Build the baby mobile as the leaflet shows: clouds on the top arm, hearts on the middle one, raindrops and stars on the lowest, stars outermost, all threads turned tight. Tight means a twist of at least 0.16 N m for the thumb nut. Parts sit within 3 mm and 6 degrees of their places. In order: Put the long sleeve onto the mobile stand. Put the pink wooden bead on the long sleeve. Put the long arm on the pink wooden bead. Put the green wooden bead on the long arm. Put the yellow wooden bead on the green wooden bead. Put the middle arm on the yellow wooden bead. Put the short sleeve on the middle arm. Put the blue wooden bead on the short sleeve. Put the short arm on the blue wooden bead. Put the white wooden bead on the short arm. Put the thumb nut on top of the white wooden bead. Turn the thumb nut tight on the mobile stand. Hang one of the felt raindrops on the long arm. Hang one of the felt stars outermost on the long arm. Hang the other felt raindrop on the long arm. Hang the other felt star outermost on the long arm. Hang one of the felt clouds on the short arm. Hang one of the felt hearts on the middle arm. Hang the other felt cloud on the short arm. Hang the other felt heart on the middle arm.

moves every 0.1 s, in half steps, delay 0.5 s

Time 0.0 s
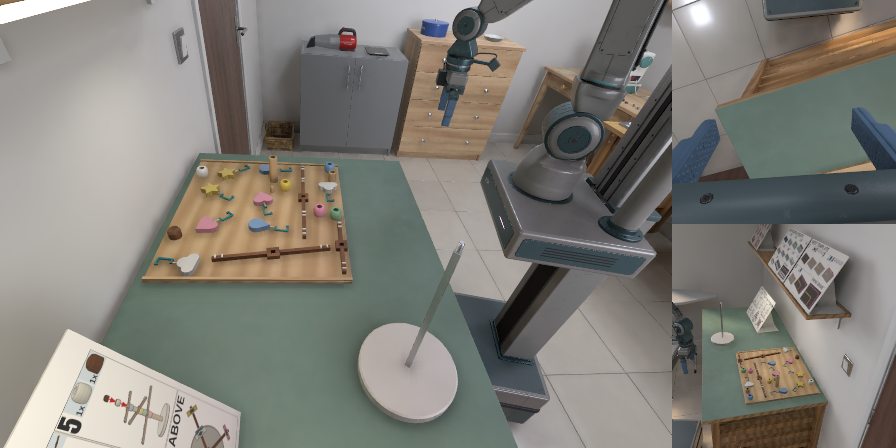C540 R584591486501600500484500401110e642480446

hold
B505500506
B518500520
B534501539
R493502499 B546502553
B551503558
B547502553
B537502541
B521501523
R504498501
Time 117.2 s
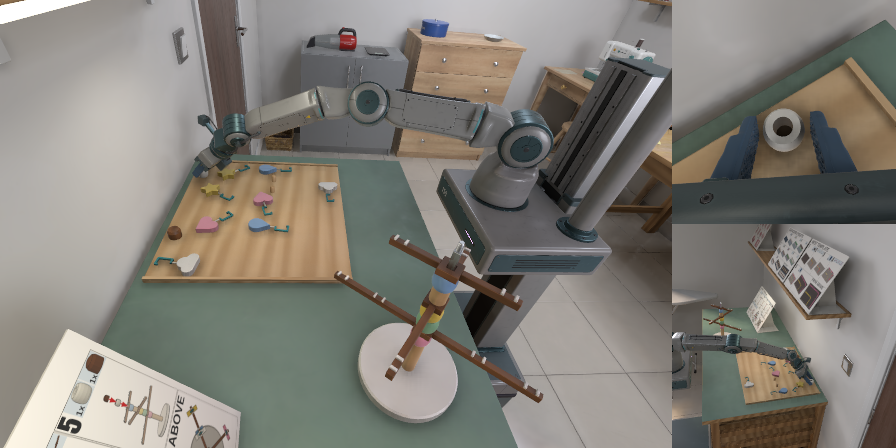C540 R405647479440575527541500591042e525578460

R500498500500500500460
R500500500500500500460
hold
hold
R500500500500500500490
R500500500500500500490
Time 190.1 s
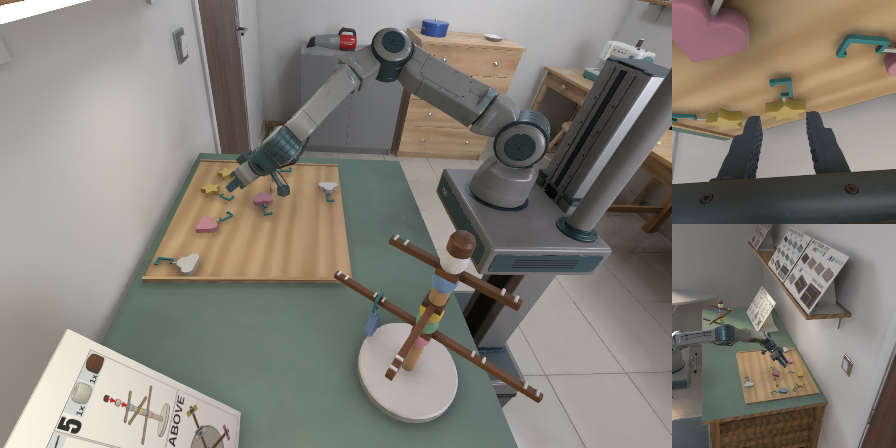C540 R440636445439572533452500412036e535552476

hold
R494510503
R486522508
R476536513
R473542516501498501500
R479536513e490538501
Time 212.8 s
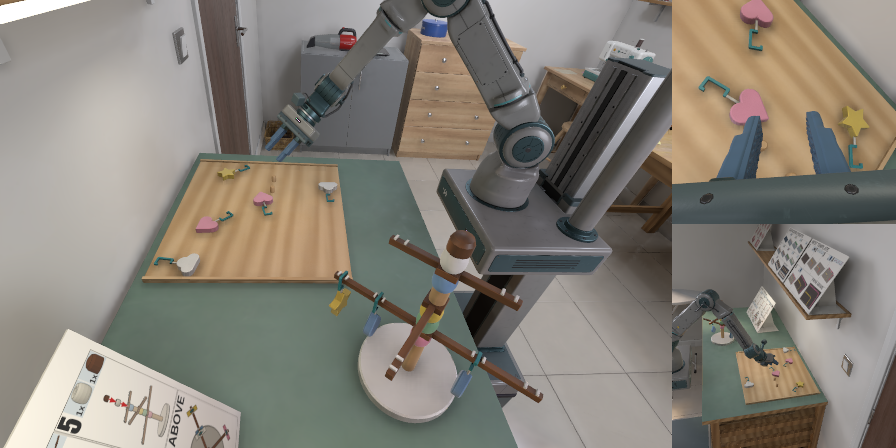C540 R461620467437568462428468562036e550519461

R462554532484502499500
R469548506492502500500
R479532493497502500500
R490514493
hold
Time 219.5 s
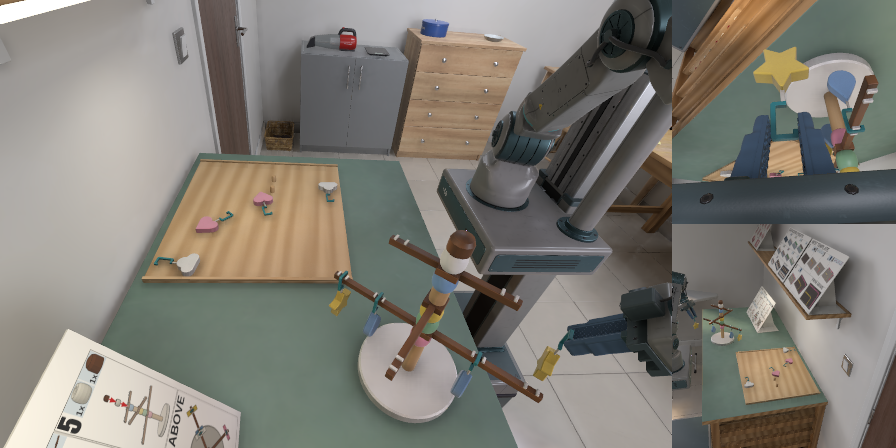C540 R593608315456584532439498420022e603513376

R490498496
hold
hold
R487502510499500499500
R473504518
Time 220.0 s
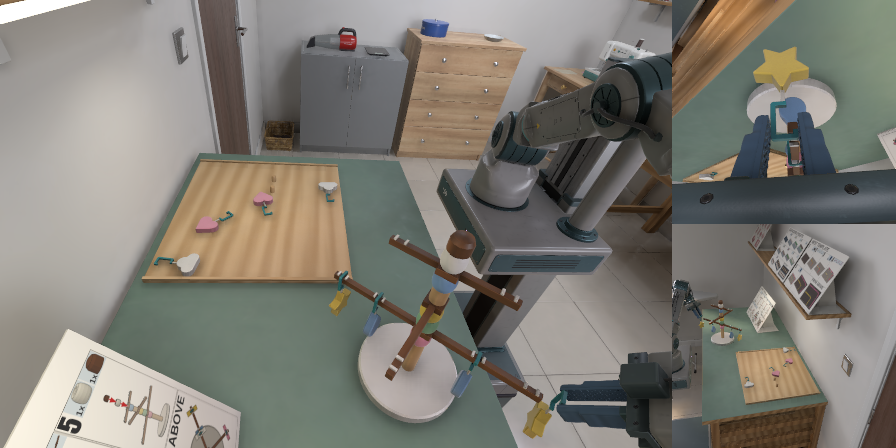C540 R583615299455583533441500419022e601531361

R465502524499500499500
R466500523
R480498514
R493498504
hold
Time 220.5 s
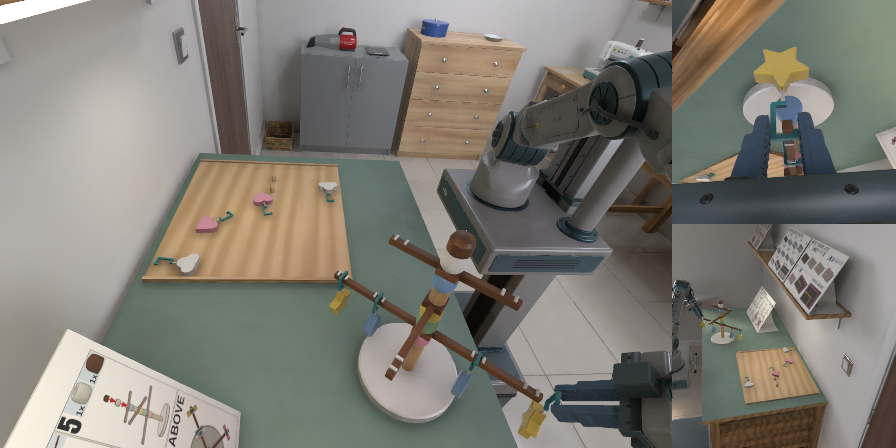C540 R581615300455583533441500419022e601531361

hold
R500504500e492506500
R499508499e492508497
R497510497
R499508499
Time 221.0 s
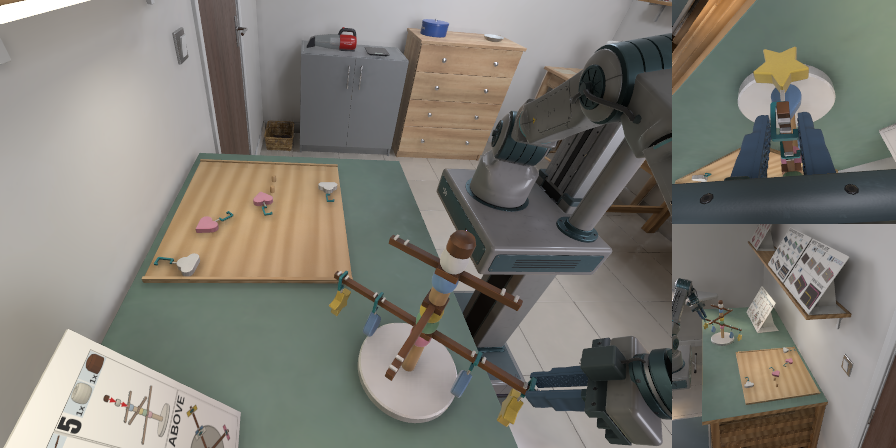C540 R575615304456584532441500419022e597528365

R500506500
R499502501500500500514
R500500500
R500500500
hold
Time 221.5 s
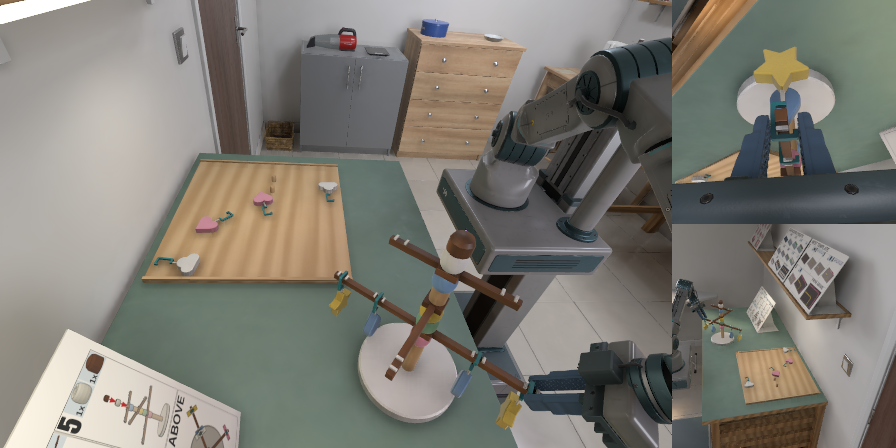C540 R575617303456584532441500419022e596529364

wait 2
R506486497
R513468493
R518448493499502499500
R518436501499504499500
R500436531497510497500
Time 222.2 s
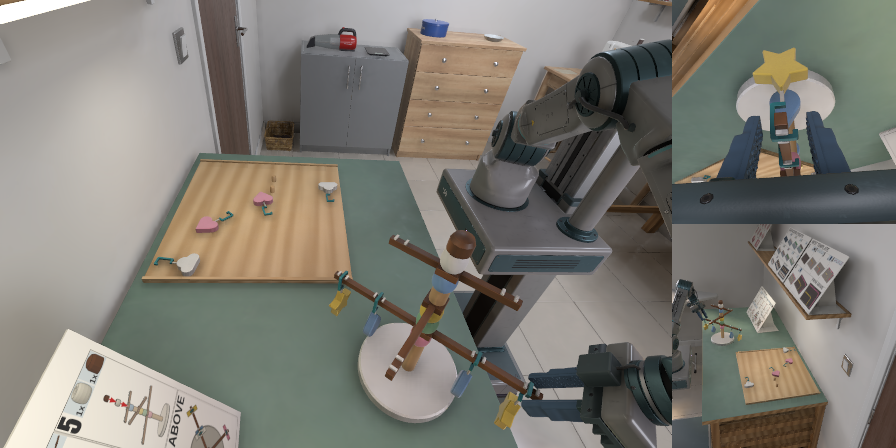C540 R575617303456584532441500419036e596529364

R482440564496518496500
R466442590496524496500
R462440603494526494500
R457442610496528493500e480428596
R455444616496530493500e486434599
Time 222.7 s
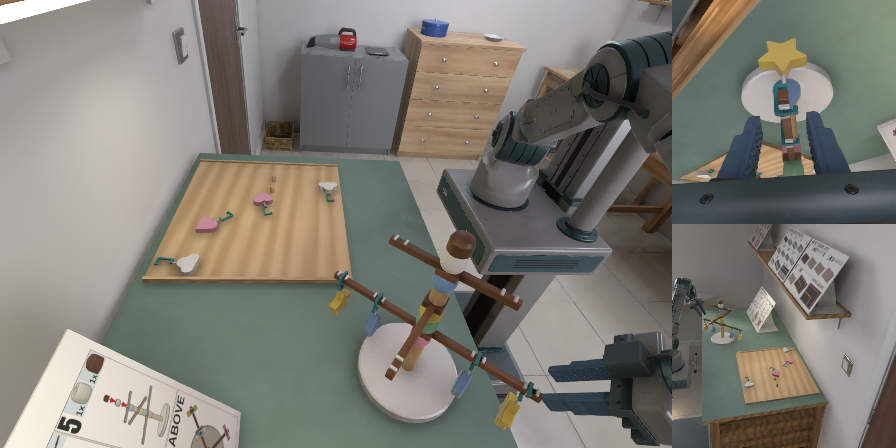C540 R579606303457584533439500421036e598523368

R452454619494530494500e497440599
R452462619493530496500
R450478620492530494500
R446498619490530493500
R445530609487528496500
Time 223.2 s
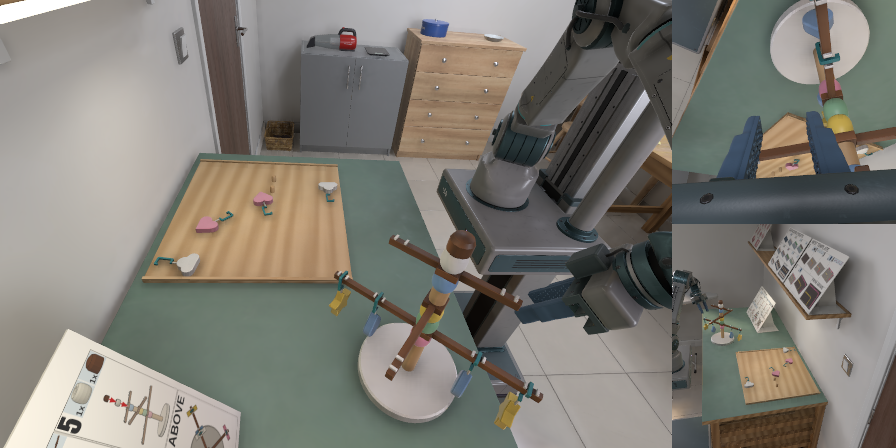C540 R571592325467587536425499434036e594507386

R446556599486526497500
R446574593489520497500
R443578590493516499500
R442574595497514500500
R439564600503512500500
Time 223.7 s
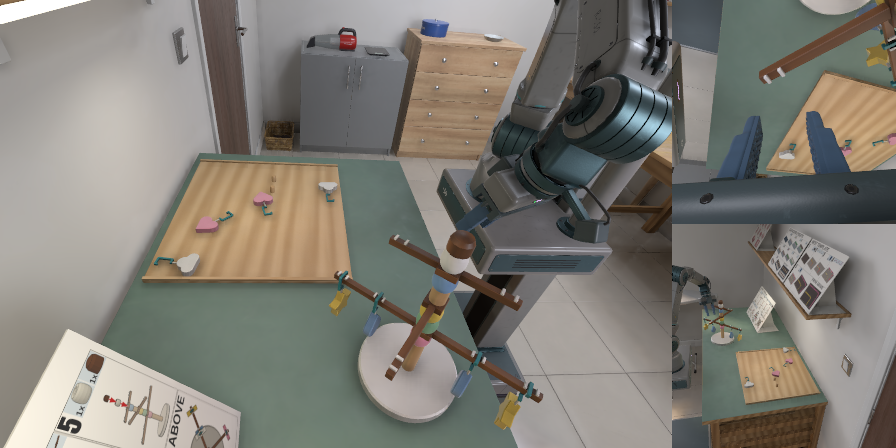C540 R556585360483592535409499460036e597493414

R439556606508510500500
R438552610513508501500
R436548612514508503500
R435542613517508503500
R433538614520508503500
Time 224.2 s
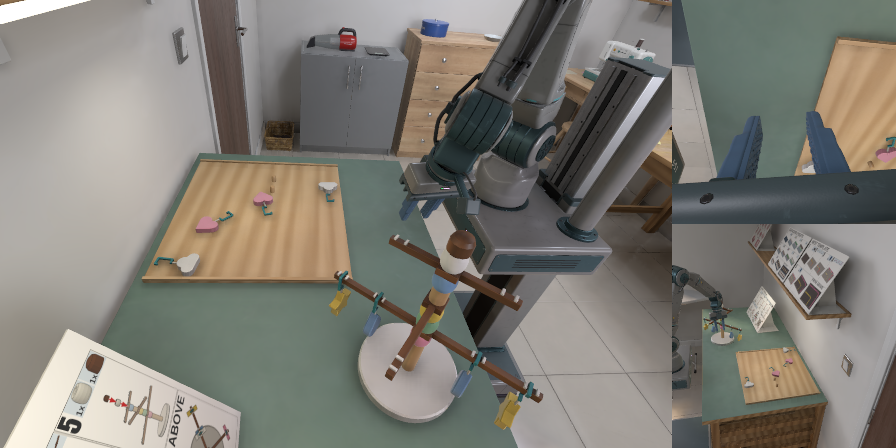C540 R543603383490595531403498475036e593493419

R435536616521506504500e439530501
R435536616523506503500
R435536613523506503500
R445550595518504504500
R460562574516502504500
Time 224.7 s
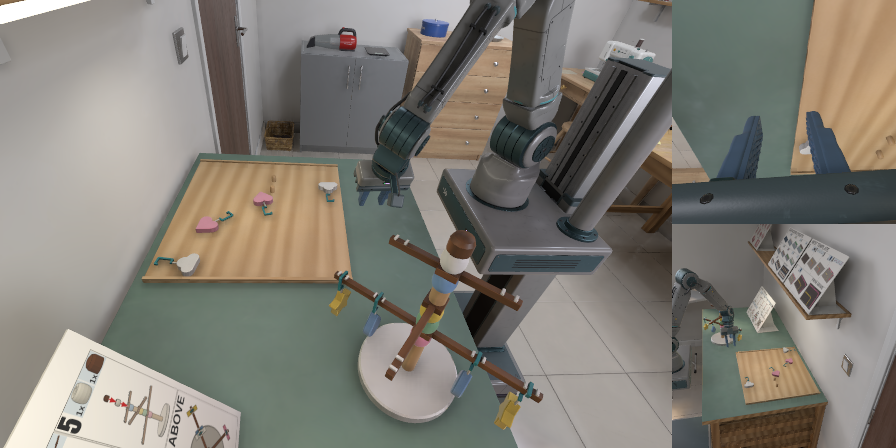C540 R525617416493590543401500484036e577499419

R477558545
R487542518
R496520504
R499506501
hold
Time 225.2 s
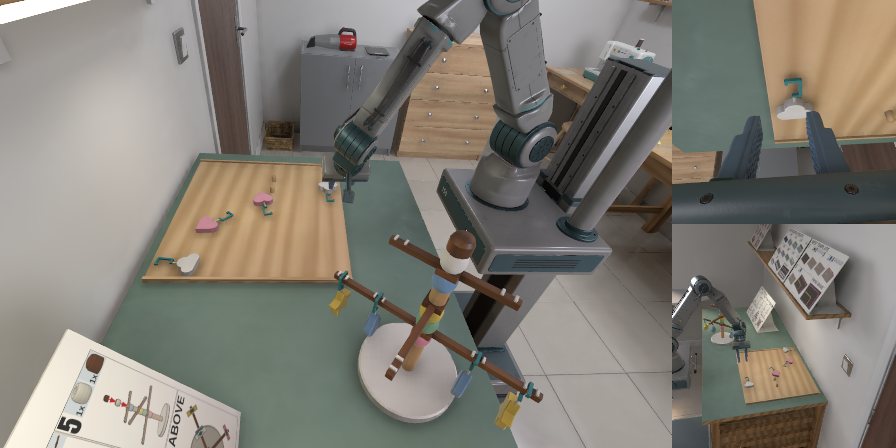C540 R510628442494581558401501489036e563507419

hold
R500510506
R500524514500498500500
R500538523
R499544527501496501500
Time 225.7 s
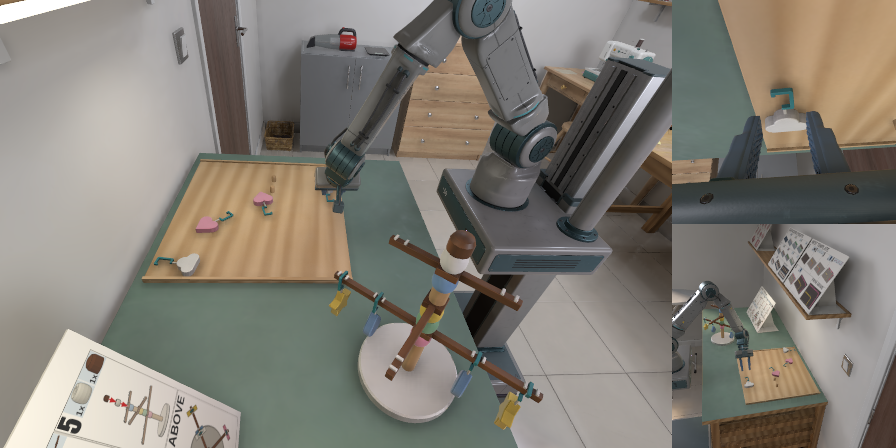C540 R507637448493579561401500489036e556514416

R497538523e476526499
R499526513e483518503
R499512507e493508501
Re499504499
hold
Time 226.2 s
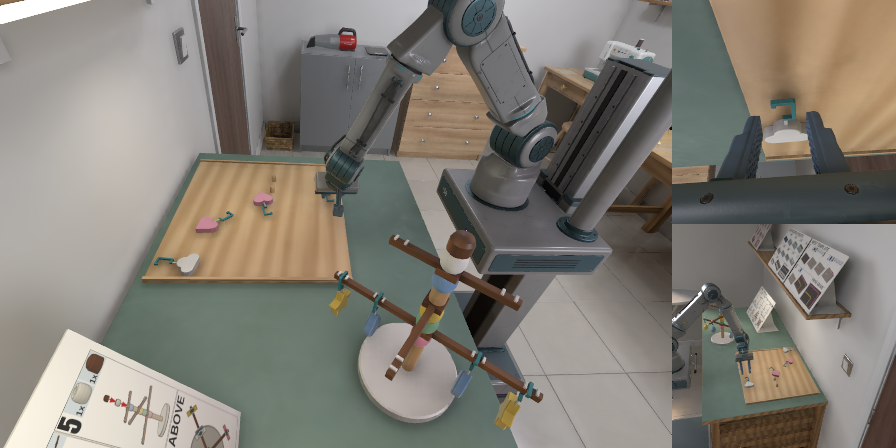C540 R507644453492579561401500487036e552519415

R500498500500500500464
hold
hold
hold
hold
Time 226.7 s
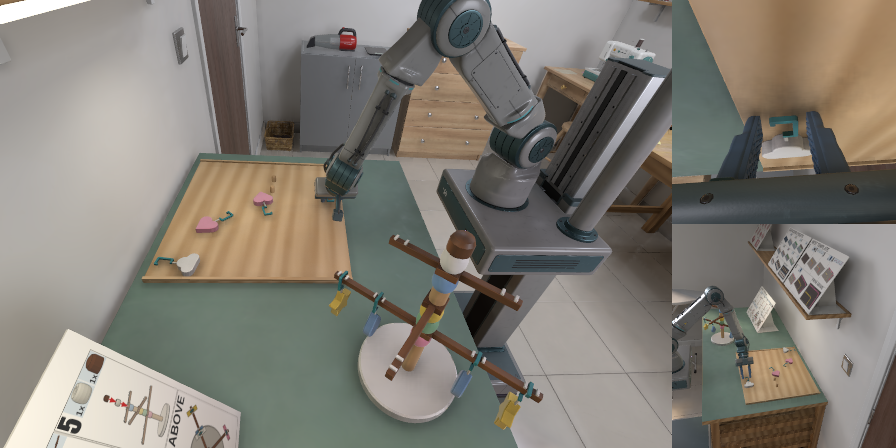C540 R507648455492579561401500487036e549521415

hold
R500484500
R500462497499500499500
R503432486493498493500
R504408473489496486500
R507400448479492476500
R511404421467488467500
R513410400460484463500
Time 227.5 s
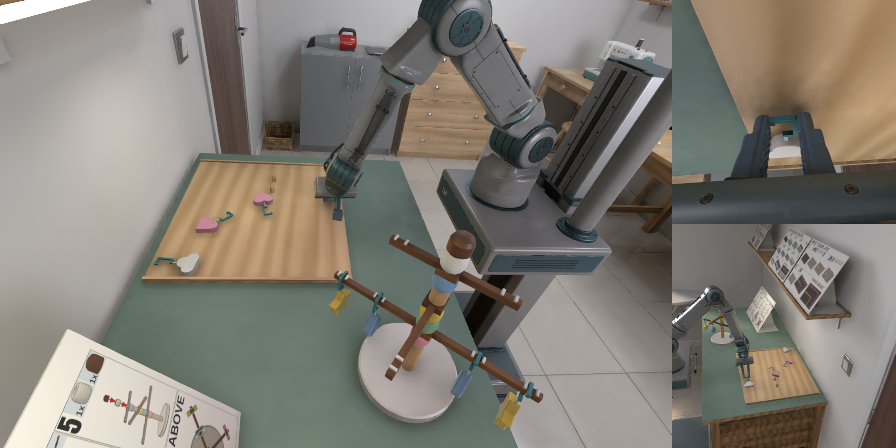C540 R507645455492579561401500487022e552518416

R513414388458484460500
R513420380456482462500
R513426374453482465500
R514430373452482466500e484508518
R514432370451480467500
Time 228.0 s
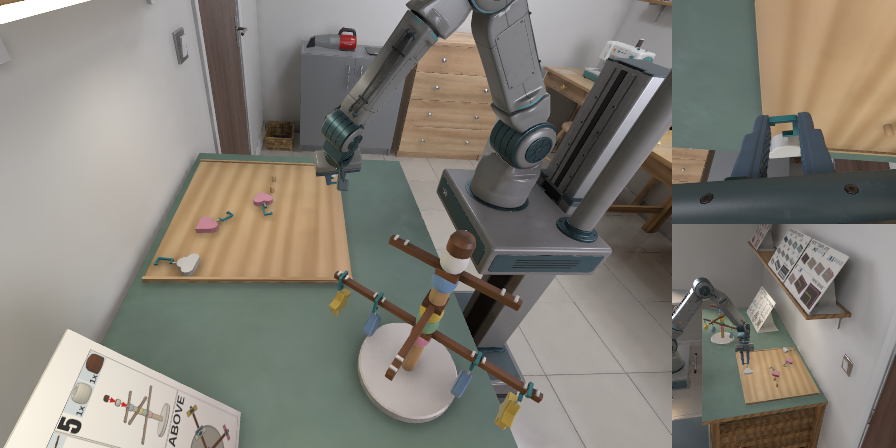C540 R508621441504589545404515478022e566503430

R513436368449480469500
R513440366449482472500
R513442363449484475500
R513444363448484476500
R511446361446486477500
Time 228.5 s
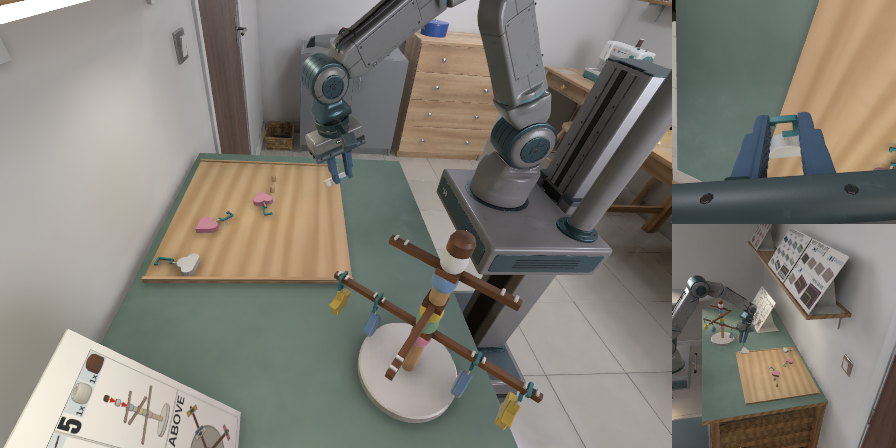C540 R511603412526596513415529456022e567502434

R511448364448488479500e449548489
R517462373452490483500
R523478390459492484500
R524498422473496490500
R520514458487498496500
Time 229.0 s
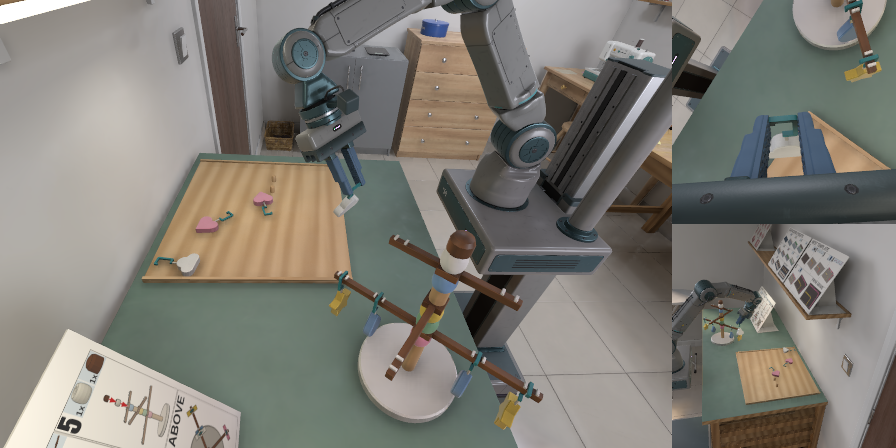C540 R515585373551582474433519428022e555511432

R513512484
R506506494
hold
hold
R504502496
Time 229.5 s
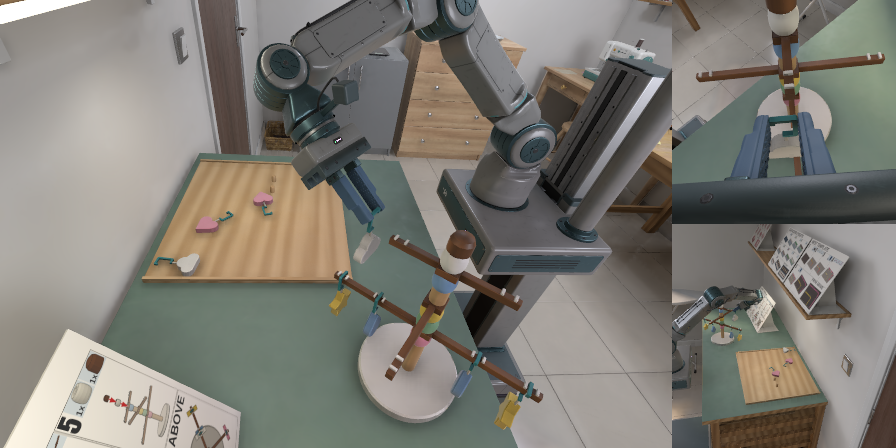C540 R519578346563563454440501420022e548519429

R511504489
R524502479499500499500
R531502475
R528500480
R520500486
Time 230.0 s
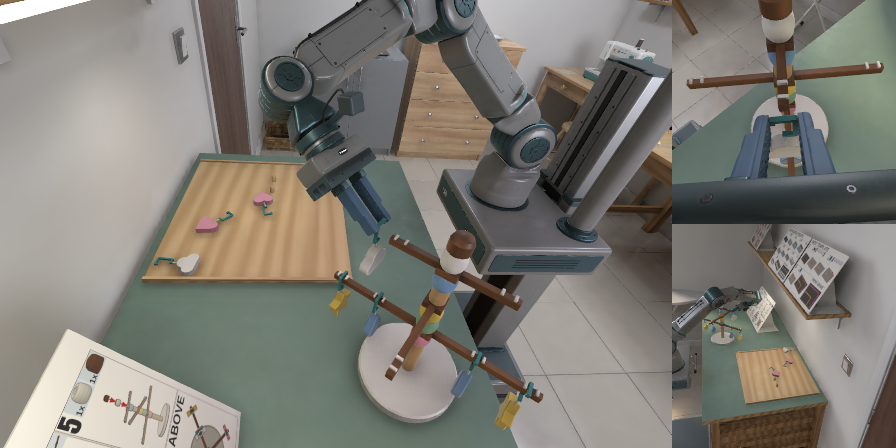C540 R521579344563562453440500420022e547520428

hold
hold
R500500500
hold
hold
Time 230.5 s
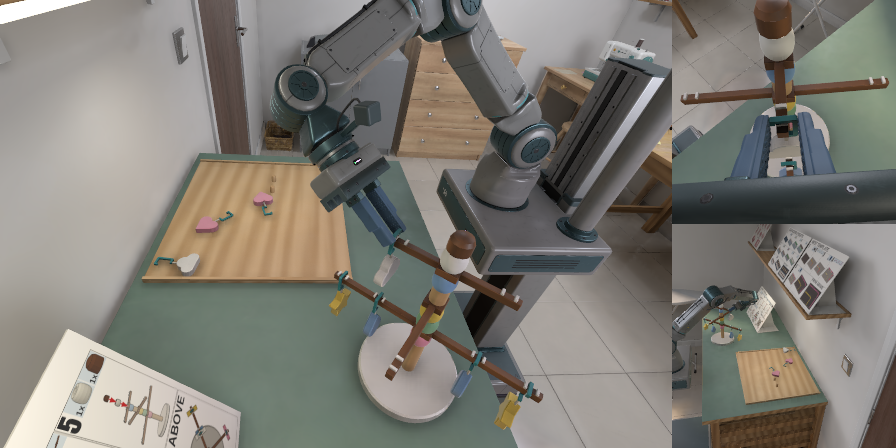C540 R527580339563561453440500420022e549518426

R501504501
R501508501
R500510503
R500508503
R501504501
R500502500500500500514
R500500500
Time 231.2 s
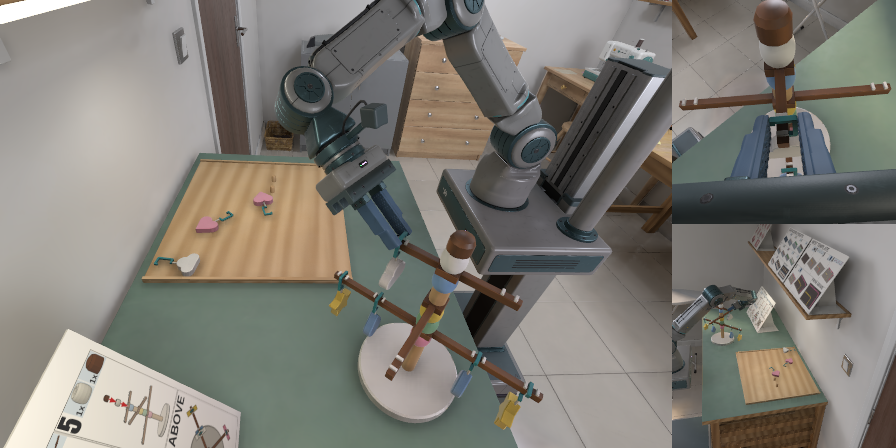C540 R528581338563561453440500420022e549518426

hold
hold
hold
hold
R492488506
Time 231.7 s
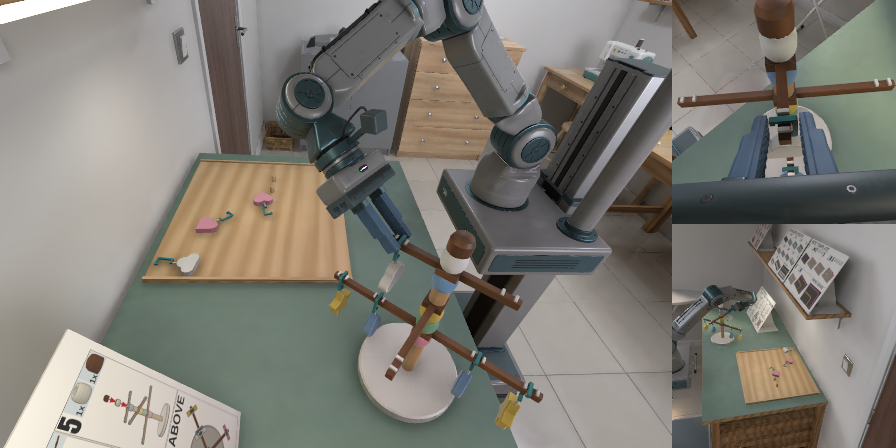C540 R528582339563561453440500420036e549518426

R482478516
R469470528504502501500
R458472540510502504500
R450500558524502513500
R446536573537504520500
R441560588548508525500
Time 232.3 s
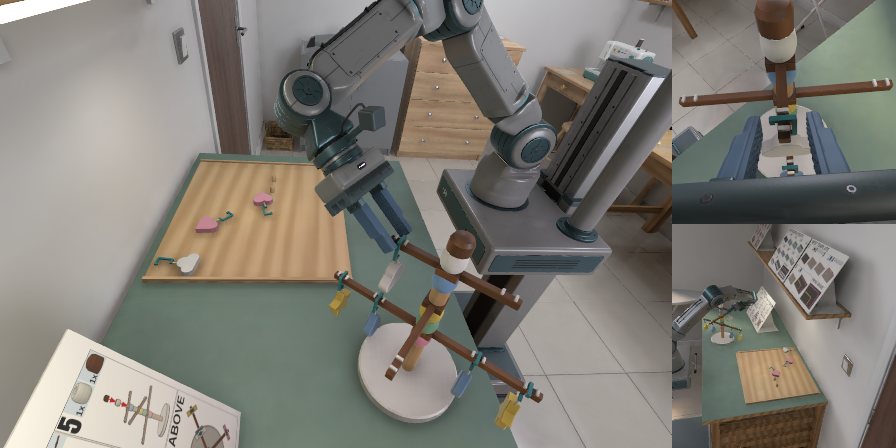C540 R526580340563561453440500420036e549518427

R433572598557510531500
R431576603558510535500
R429574605558510538500e507496482
R426572607557512540500
R426572607557512540500
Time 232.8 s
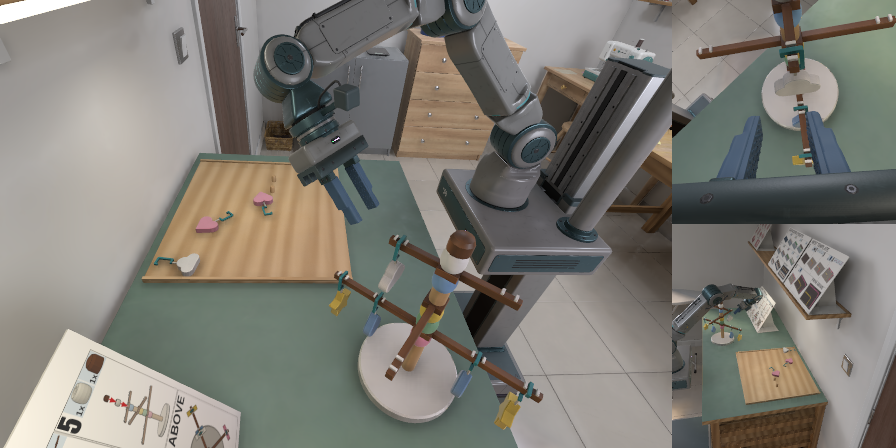C540 R513584357553579468436512424036e551516426

R428570606555512541500
R428566606554512545500
R428564606552512547500
R429562605549512547500
R429564602548510548500
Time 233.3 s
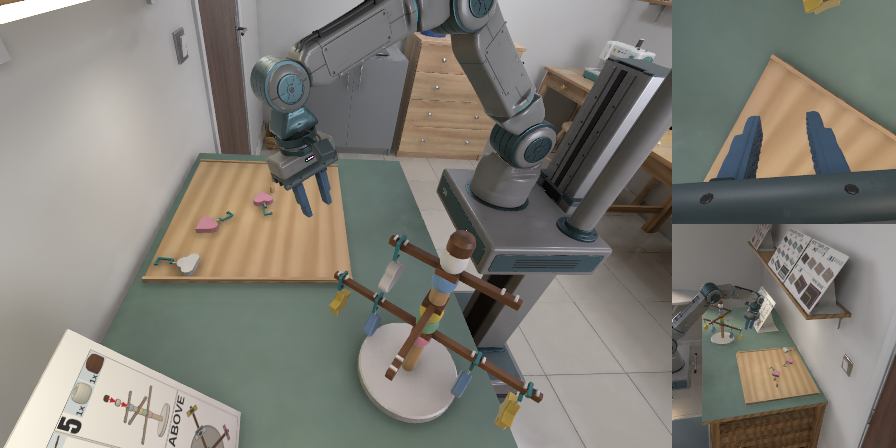C540 R494603385522597512423524442036e552516421

R432566599545508548500
R445572581537504540500e473566450
R460576559525502528500
R477564537514500517500
R489546517
